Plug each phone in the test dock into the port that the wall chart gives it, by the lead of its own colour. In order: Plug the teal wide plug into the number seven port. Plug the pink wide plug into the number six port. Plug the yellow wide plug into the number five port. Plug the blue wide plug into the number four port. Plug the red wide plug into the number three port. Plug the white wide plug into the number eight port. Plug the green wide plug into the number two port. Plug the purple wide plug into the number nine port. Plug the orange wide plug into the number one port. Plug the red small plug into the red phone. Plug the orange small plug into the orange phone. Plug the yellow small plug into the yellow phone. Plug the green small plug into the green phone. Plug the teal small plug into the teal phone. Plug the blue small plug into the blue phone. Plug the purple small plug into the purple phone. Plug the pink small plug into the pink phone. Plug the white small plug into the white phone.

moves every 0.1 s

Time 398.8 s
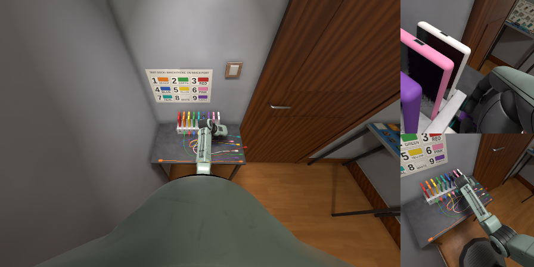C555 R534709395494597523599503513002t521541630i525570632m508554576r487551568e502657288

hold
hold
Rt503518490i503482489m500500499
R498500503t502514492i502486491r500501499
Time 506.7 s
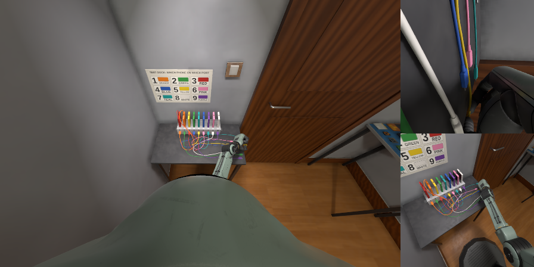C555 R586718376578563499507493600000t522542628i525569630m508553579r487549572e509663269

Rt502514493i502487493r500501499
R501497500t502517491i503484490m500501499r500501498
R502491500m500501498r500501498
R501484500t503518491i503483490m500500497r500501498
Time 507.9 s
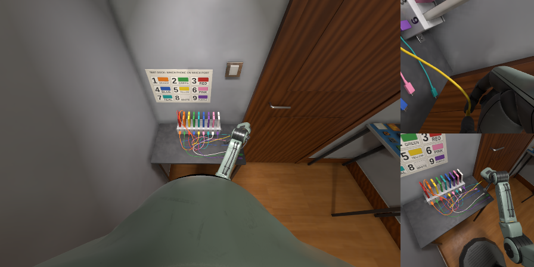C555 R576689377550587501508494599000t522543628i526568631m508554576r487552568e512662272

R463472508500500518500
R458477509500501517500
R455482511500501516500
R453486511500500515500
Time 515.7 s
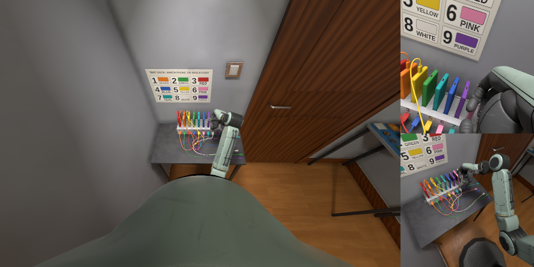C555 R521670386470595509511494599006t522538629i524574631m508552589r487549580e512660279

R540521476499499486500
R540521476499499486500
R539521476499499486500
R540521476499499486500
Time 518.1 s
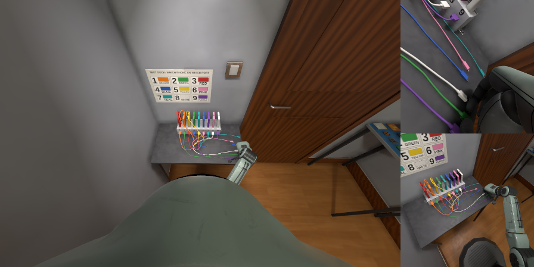C555 R573716356526596500503500600004t522539628i524574630m508552589r487549580e509665258

hold
R500505499t501502501i500497500
Rt501503501i500495500
hold
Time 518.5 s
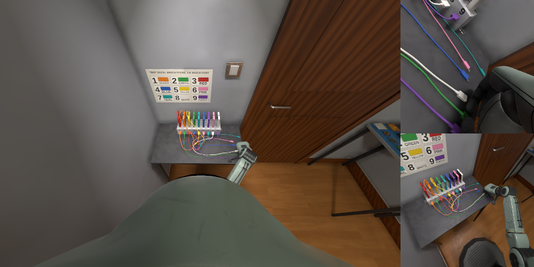C555 R573717356526596499503500600000t521542627i524571631m508552589r487549580e509665258

Rt501502502i501495500
Rt501497501i500499499
Rt501499500i500497498m500500498r500500498
Rt501500500m500500496r500500496
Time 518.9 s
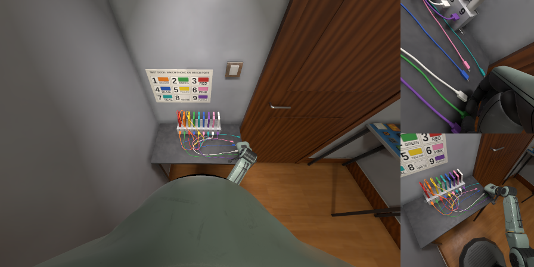C555 R573717356526596499503500600000t521543627i524570630m508552589r487549579e509665258

Rt502501501i501496499
Rm500500496r500500496
Rm500500496r500500497
R499504499m500500496r500500497
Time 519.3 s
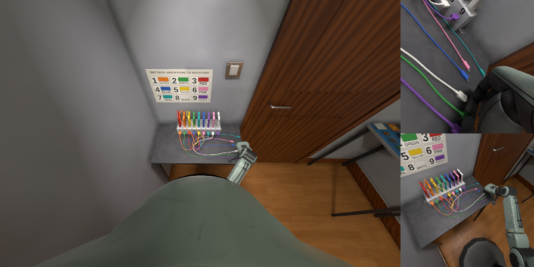C555 R573717356526596499503500600000t521543627i525569631m508552583r487549574e509665258

Rm500500496r500501497
hold
R499503499m500501497r500501497
R499498499
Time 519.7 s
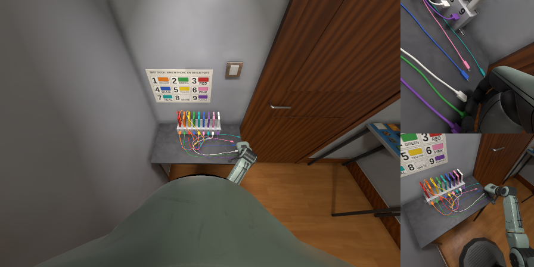C555 R573717356526596499503500600000t521543627i525569631m508552579r487550571e509665258

R501493499500500501500
R507491499498500503500t501503499r500501499
R513493500496500506500t500503499i500498499m500500501r500501501
R520498501494500510500m500500502r500500502
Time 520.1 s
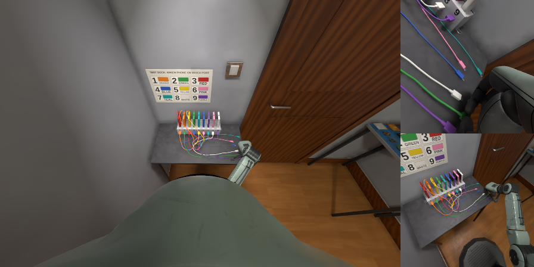C555 R575714355522598496502503600000t523542628i525568631m508553578r487551569e513664261

R526502501492499512500m500500503r500499503
R523504501493499510500
R516505500495499507500
R508508499497499504500t500504498
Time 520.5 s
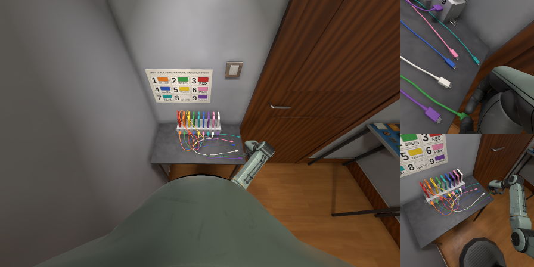C555 R584716355507599487500513599000t522542628i525568631m508553581r487550572e525660271

R503509500
R500507500t500501500i500499500
Rt500499500i500501500
hold
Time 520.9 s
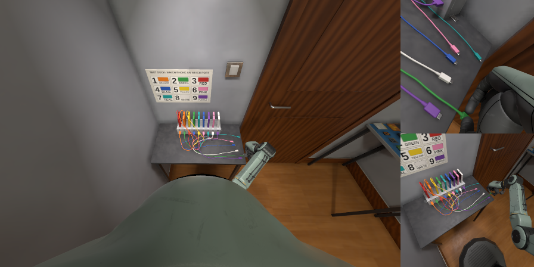C555 R585719355505599486499514599000t522542628i524569631m508553581r487550572e526659272

R500500500t500498500
Rt500496500i499505500m500499503r500499503
Ri499505500m500499506r500499505
Rm500500506r500499506
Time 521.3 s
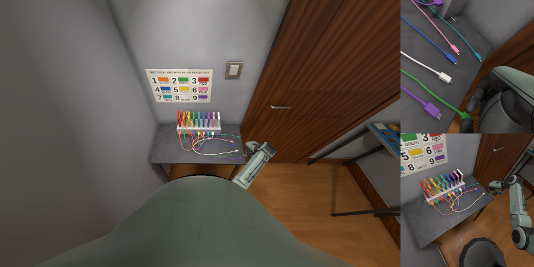C555 R585719355506599486499514599005t522539628i524573631m508552584r487549575e526659272

Ri500502500m500499504
Rm500500503
Rr500500501
Rr500500501
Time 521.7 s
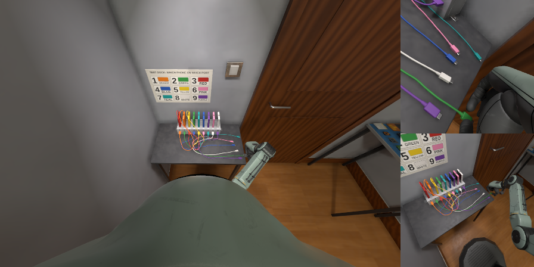C555 R585719355506599486499514599007t522538628i524575631m508552589r487548579e526659272

hold
hold
hold
hold
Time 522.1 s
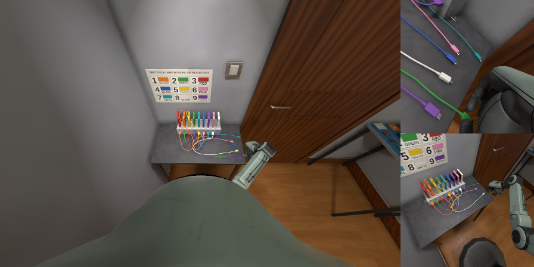C555 R585719355506599486499514599007t522538628i524575631m508552589r487548580e526659272

R500501500502500494500
R499501499505500487500
R497501499506499484500
R497500499505499484500
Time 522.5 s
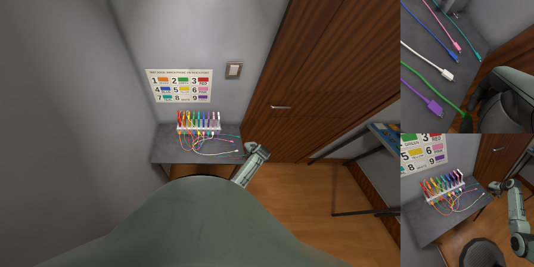C555 R585719355521597492500508600007t522538628i524575631m508552589r487548580e519662267

R498501499505500484500
R499501499506500483500
R498501499506499483500
R498501499506499483500
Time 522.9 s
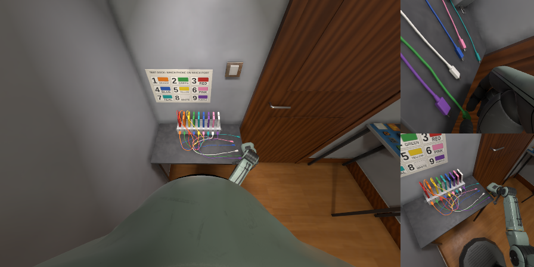C555 R585719355545589499501500600007t522538628i524575631m508552589r487548580e510665258

R498502499506499483500
R498502499505499483500
R498502499505499483500
R498501499506499484500
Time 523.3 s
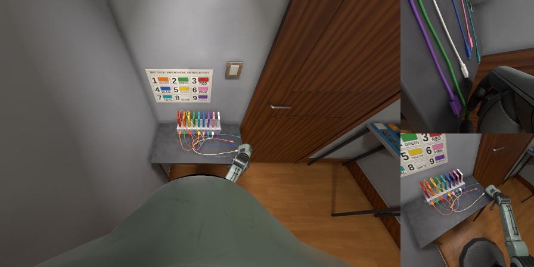C555 R586719355566575506499492600007t522538628i524575631m508552589r487548580e503666251

R499501499505499485500
R499501499504499486500
R499501500503499490500
hold
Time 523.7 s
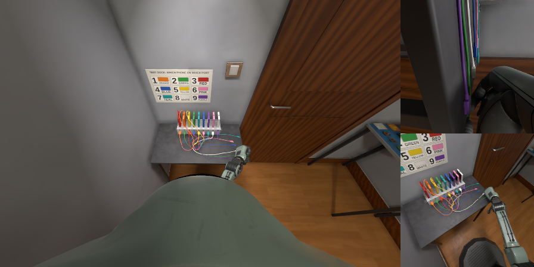C555 R586718355579560512495487599007t522538628i524575631m508552589r487548580e500667247

hold
R500500500i500499500
Rt501504501i500495500
hold
Rt501504500i501495500
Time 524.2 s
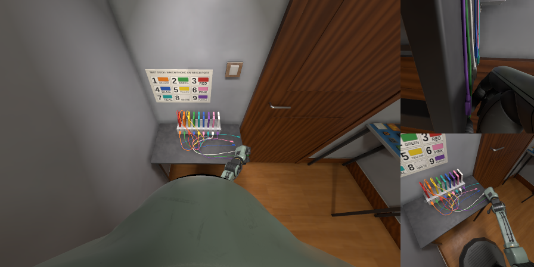C555 R586718355579560512495487599002t522540629i524571631m508552589r487548580e500667247

Rt501503500i501495500
Rt500500499i500499499
Rt500502498i500497498m500500498r500500498
Rt501503498m500500496r500500496
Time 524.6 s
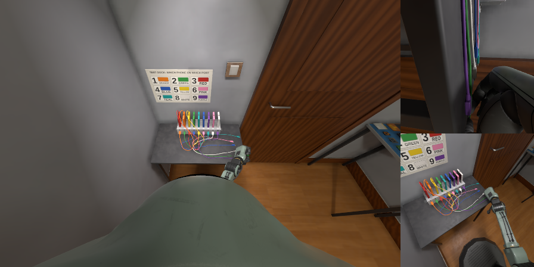C555 R586718355579560512495487599001t522541629i524569631m508552589r487548579e500667247

hold
Rt501502499m500500496r500500496
Rm500500496
Rt501503499i501497499r500501497
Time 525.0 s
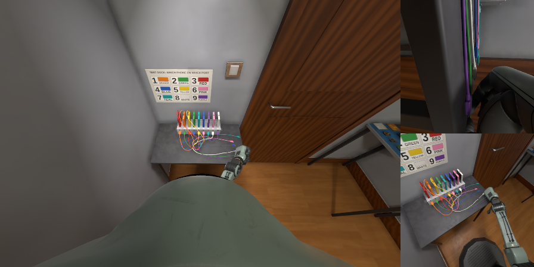C555 R586718355579560512495487599000t522541628i524569631m508552583r487548574e500667247

Rm500501497
Ri501496499m500501497r500501498
Rt501504499r500501498
Rt501503499
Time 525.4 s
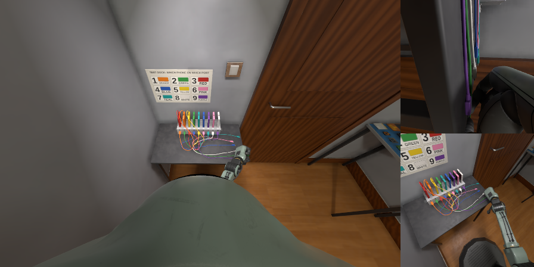C555 R586718355579560512495487599001t522541628i525568631m508553580r487550572e500667247

Rt501505498i500495497
Rt502508497i501492496m500500499r500501499
R500496500t502509496m500500498r500501498
R501490500t502511496i502490495m500501497
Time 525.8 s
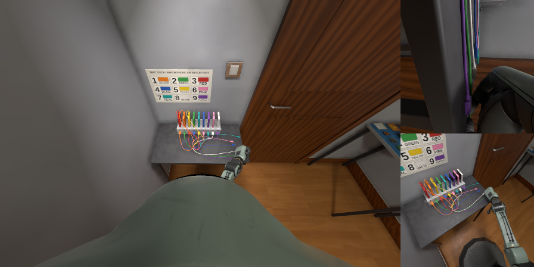C555 R586718355579560512495487599000t522542628i524568631m508553578r487551570e500667246

R501484500t501508497i501492496r500501498
R500478500500501502500
R497471500500501507500i502492495
R493465500500501513500
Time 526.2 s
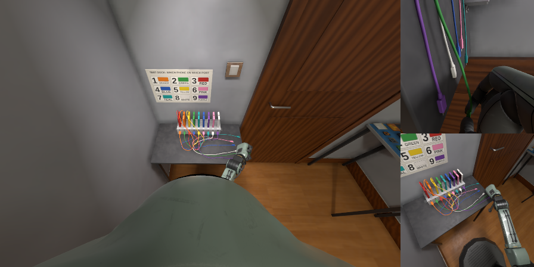C555 R585708355577563511497486599000t522542629i524568631m508554576r487552568e499667246

R490462501499500516500t502509496i502491495
R489461502499500518500t502511495i502489494
R486462504499500518500t502513494i502487493
R481465506498500518500t502515493i502486491
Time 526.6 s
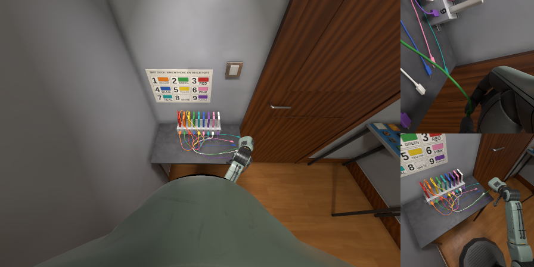C555 R579692356558581511500486599000t522542628i525568631m508554576r487552568e502667250

R474468511498501519500t502516492i503484490
R467472516499501519500t503518491i504483489
R462477519499501518500
R459483521498501516500
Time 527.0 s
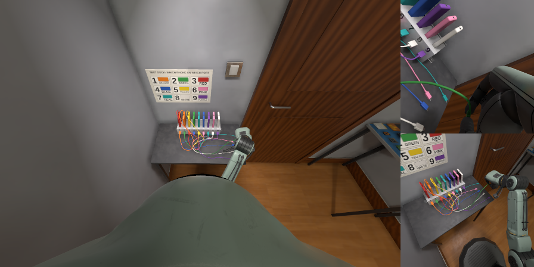C555 R564681362535593510504488599000t522542629i524568631m508554576r487552568e508665259

R457485523499500515500
R457485523499500515500
R458485523499500515500
R458486523499500515500
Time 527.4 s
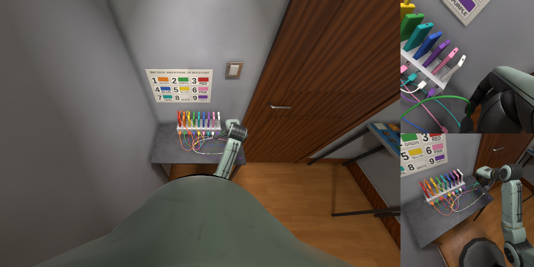C555 R544674372514599508507491599000t522542629i524568631m508554576r487552568e510663269

R457487523499501515500
R458487523499501515500
R458486523500500515500
R458485523500500515500
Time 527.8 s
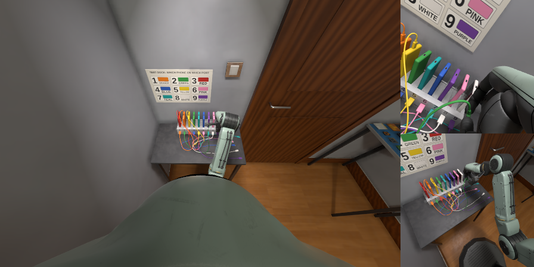C555 R525668382492599507509494599000t522542629i524568631m508554576r487552568e510660279

R458486522499500515500
R458487522499500515500
R459489524500500514500
R460491526500500514500
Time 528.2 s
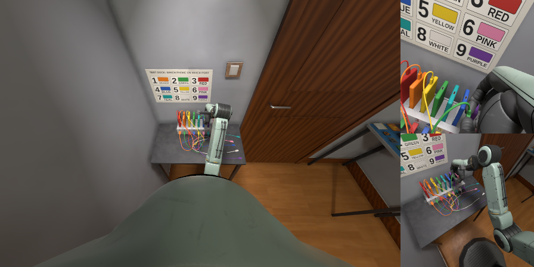C555 R505662393471595506510497599000t522542629i524568631m508554576r487552568e508656288

R465497527500501512500
R472503529500501510500
R478508530501500508500
R481512531501500507500
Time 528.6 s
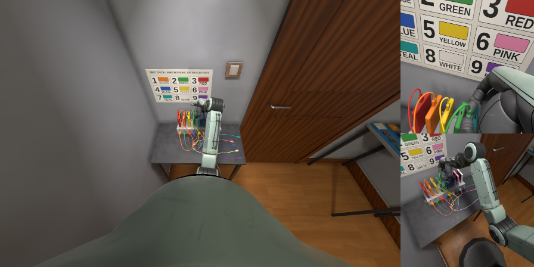C555 R491663405456590505510500599000t522542629i524568631m508554576r487552568e506652296

R485515527501501506500
R489517520501501504500
R492520511501501502500
R495520505
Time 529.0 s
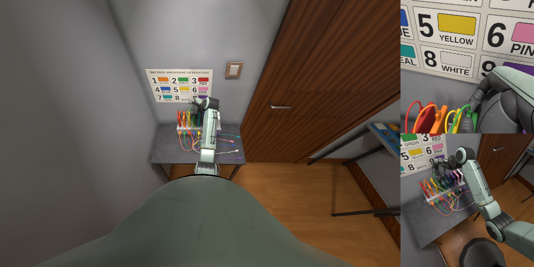C555 R485670414450587505511501599000t522542629i524568631m508554576r487552568e505650300

R498515501
Rt502515493i503485491m500500499r500500499
Rt502510495i503489493m500500498
Rt501507497i501491495
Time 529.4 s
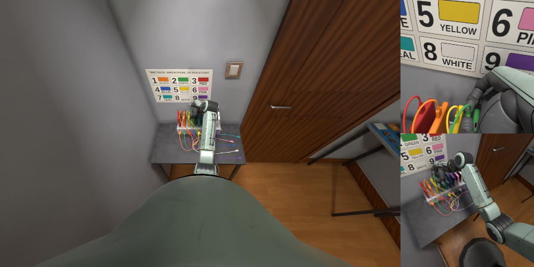C555 R485674415450587506511500599000t522543629i528568631m508554575r487552567e505651299

hold
Rm500500501
Ri501492495
hold
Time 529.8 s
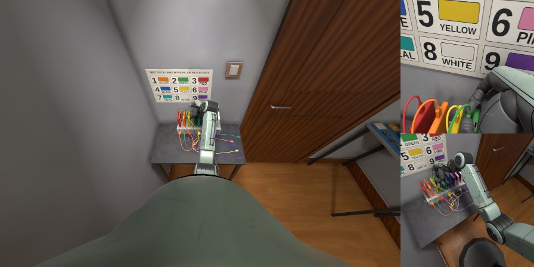C555 R485674415450587506511500599000t522542629i524568631m508554575r487552567e505651299

hold
R505500501501500500500
R509499501502501499500
R510500501502501499500
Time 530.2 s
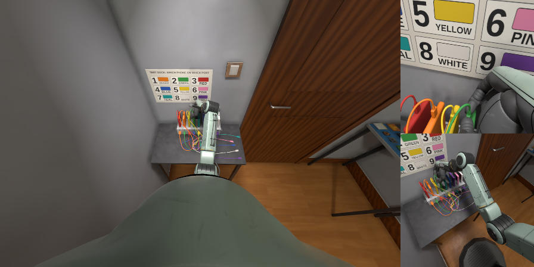C555 R487674415451587508512498599000t522542629i524568631m508554576r487552567e505651299

R507501501502501499500
R504503501
R501505501
R499506500
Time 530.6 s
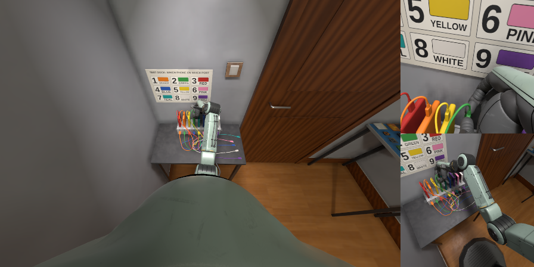C555 R489675416452587509513496599000t522542629i524568631m508554576r487552567e506651298

R499506500
R499506500t502508497i502491495
R499507500t502510496i502489494
R499507500t502512495i503488493
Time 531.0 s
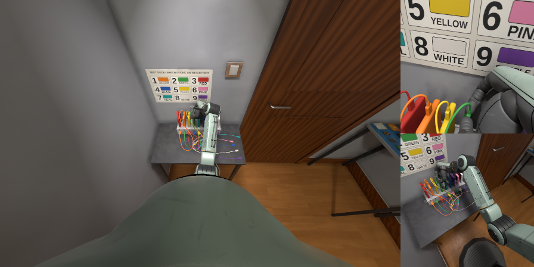C555 R489676416452587510513496599001t523541628i525568630m508554576r487552567e506652298

Rt501514494i503486492
Rt501516493i503485491
Rt501517492i500483490
hold
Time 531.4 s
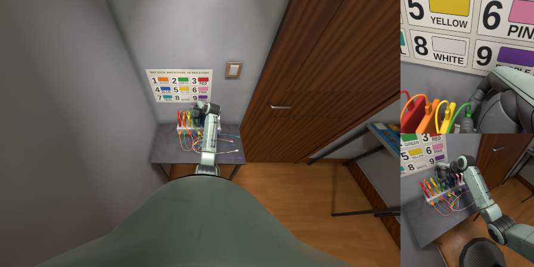C555 R489676416452587510513496599000t522542628i525568630m508554576r487552567e506652298

hold
R499507500
R499509500
R498511500
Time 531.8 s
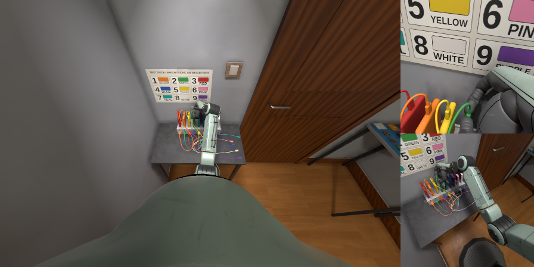C555 R489677417452587510513496599000t523542628i526568630m508554576r487552567e506652298

R498512500
hold
R499509500
hold
hold
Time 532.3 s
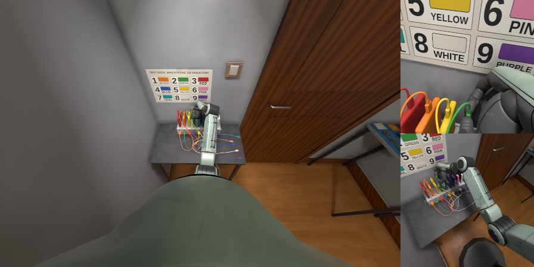C555 R488678417452587510513496599000t523542628i526568630m508554576r487552567e506652298

R499506500t501509496i501491495
R499504500t500501500i500499500
R500502500t500499500i500501500
R500500500t500499500
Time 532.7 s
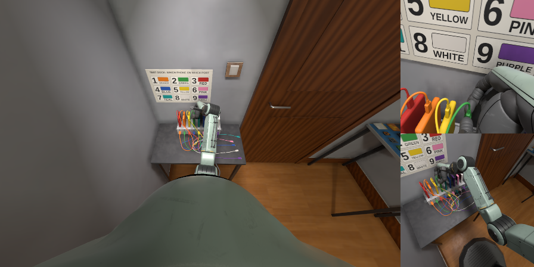C555 R489678416452587510513496599002t523541628i526569630m508554576r487552567e506652297

R500499500t500499500i500501500
R500498500t500499500i500501500
R505493500t500498500i500502500
R511488500t500497500
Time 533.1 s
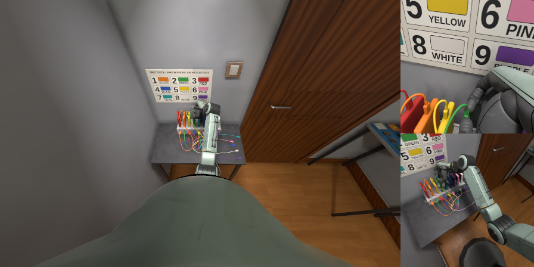C555 R490676416452587509513496599005t523539628i526571631m508554576r487552567e506652298

R514485500t500498500m500500501r500500501
R513486499t499500500i499502500m500499506r500498506
R508492499t500502500m500499507
Ri499503500m500499507r500498506
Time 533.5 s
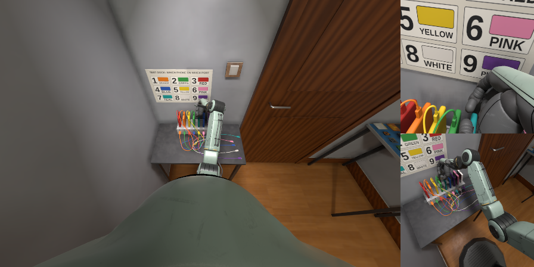C555 R494671416452587510513496599005t523539628i525572630m508553582r487550573e508651299

Rt500501500i499503500
hold
R502499500
R509492496
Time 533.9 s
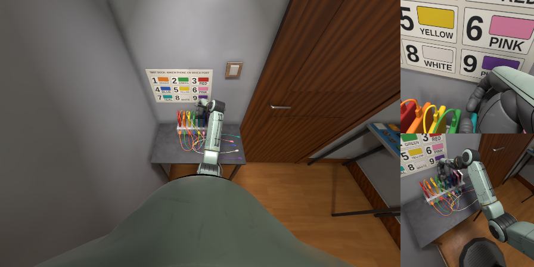C555 R495670415452587510513496599005t523539628i524574630m508553584r487549575e508651299

R517484489
R523482478i500499500m500500502r500500502
R526483469i500499500m499500504r500499503
R530489467499500497500r500499504
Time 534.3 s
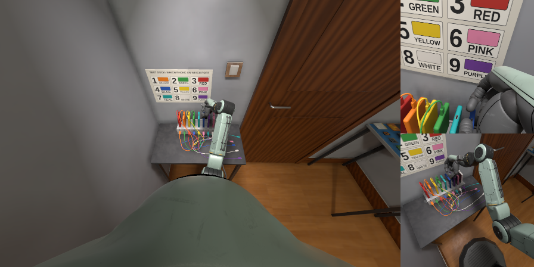C555 R506663405453587510513496599005t523539628i524574630m508553587r487549577e512653295

R535498470498501494500m500500503
R539509481498501490500m500500502r500500502
R541519491497502487500
R542523496497503486500
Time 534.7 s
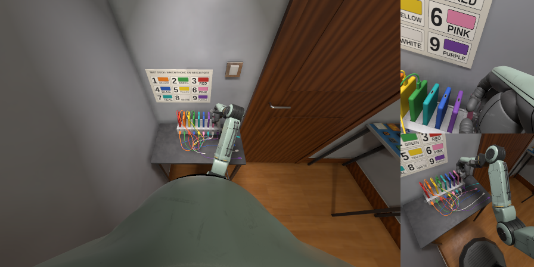C555 R524668397467594509516496599005t523539628i524574630m508553589r487548580e515655289

R542524497497503485500
R542524497497503484500
R542524498498503484500
R541524498498504484500
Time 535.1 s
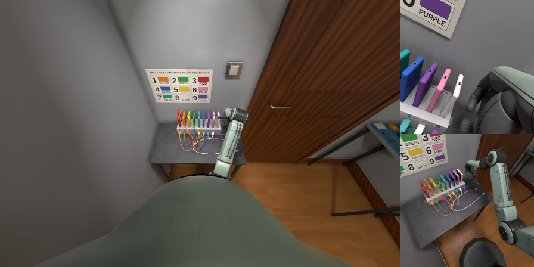C555 R543679395490599506520496598005t523539628i524574630m508553589r487548580e517655288

R541524498498504484500
R541524498498503484500
R541525498498503485500
R541526498498503485500
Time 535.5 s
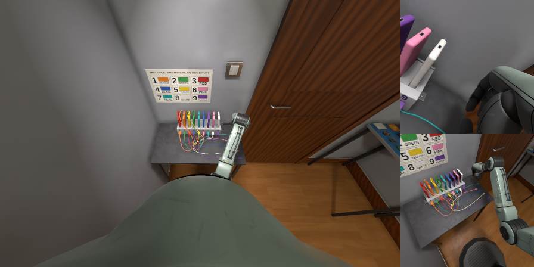C555 R562690394512599502523495597005t523539628i524574630m508553589r487548580e518655287

R538527498499503485500
R528529498499503488500
R517530499499502492500
R508531500
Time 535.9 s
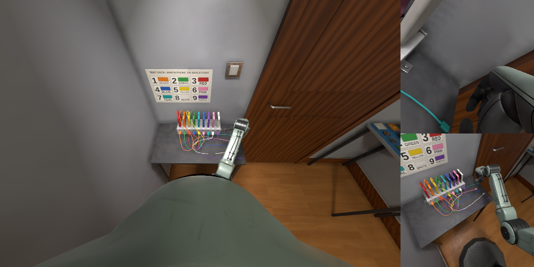C555 R574702393526597499526494596005t522539628i524574630m508553589r487548580e519655287

R502529500
R499518499
hold
hold
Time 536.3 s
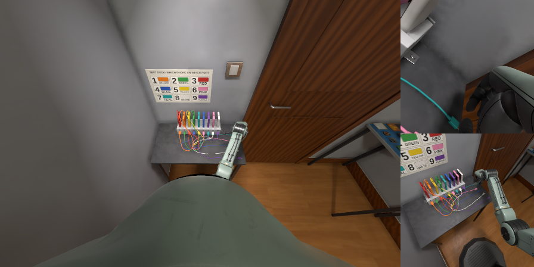C555 R574708393527596499526494596005t522539628i524574630m508553589r487548580e519656286

hold
R500503501501500505500
R501506501502500510500
R502507499503500513500
